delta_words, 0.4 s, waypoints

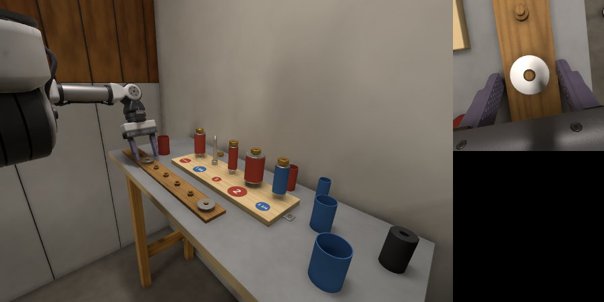R -276 291 699, 28 92 -27, -69 0 -73, 60. Base. Camera 327, 2 35 94, 100 -4 0

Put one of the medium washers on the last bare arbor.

R down 10 tipaway 0
